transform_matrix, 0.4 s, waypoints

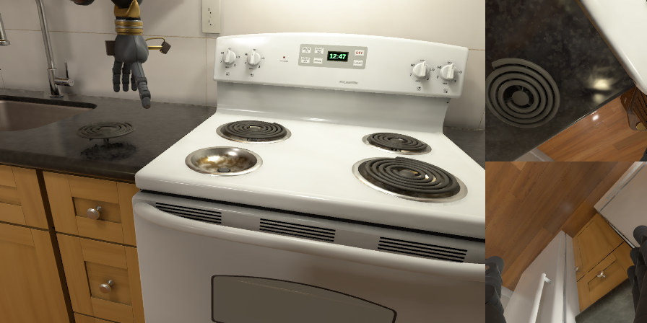R 698 -237 201, 0 0 -100, 0 100 0, 126, tips 0 -75 145, 23 74 147, 0 74 147, -23 74 147. L 397 717 127, 0 3 -100, 0 -100 -3, 126, tips 0 94 132, 23 -93 134, 0 -93 134, -23 -93 134. Camera 195 -93 294, 50 78 -38, 85 -53 3
right matrix: -1.000 -0.001 -0.001 0.698 -0.001 1.000 -0.001 -0.237 0.001 -0.001 -1.000 0.201; gripper: 0.126; thumb: 0.000 -0.075 0.145; index: 0.023 0.074 0.147; middle: 0.000 0.074 0.147; ring: -0.023 0.074 0.147
left matrix: 1.000 -0.004 0.004 0.397 -0.004 -1.000 0.030 0.717 0.004 -0.030 -1.000 0.127; gripper: 0.126; thumb: 0.000 0.094 0.132; index: 0.023 -0.093 0.134; middle: 0.000 -0.093 0.134; ring: -0.023 -0.093 0.134

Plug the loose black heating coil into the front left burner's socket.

right matrix: -1.000 0.000 0.000 0.699 0.000 1.000 -0.001 -0.237 0.000 -0.001 -1.000 0.200
left matrix: 1.000 -0.004 -0.001 0.346 -0.004 -0.999 0.040 0.798 -0.001 -0.040 -0.999 0.081
